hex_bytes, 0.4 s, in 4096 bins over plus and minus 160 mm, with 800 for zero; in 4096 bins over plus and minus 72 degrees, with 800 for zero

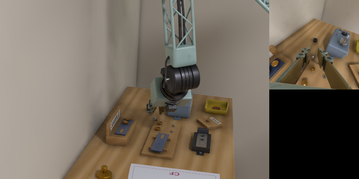R 111 604 1456, -15 64 76, 98 0 20, 29. Camera 1507, 2 34 94, 100 -5 0

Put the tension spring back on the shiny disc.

7B980C83F7F380680AD51
